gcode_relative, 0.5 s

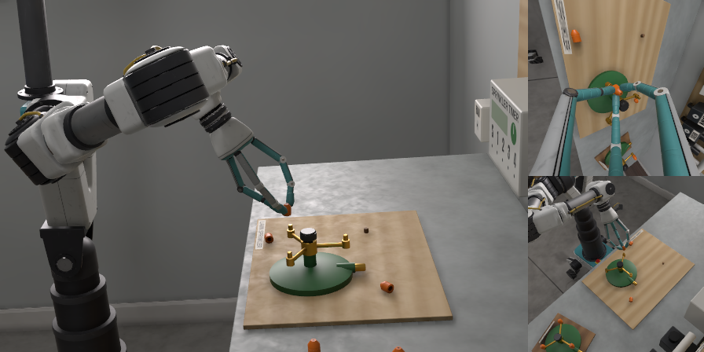R 466 -129 127, 52 -11 -84, 70 -51 50, 10, tips 0 -8 198, 14 7 199, -10 5 199. Base. Camera 451 -1544 718, -1 94 -35, 100 -2 -8

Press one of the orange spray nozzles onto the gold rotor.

G91 G1 X1.7 Y-4.1 Z-3.0 A-6.1 B-0.7 C3.0 S0.0
M100 (thumb) 0.0 -1.2 0.6
M100 (index) -1.2 0.3 -0.1
M100 (middle) 0.3 1.3 -0.1
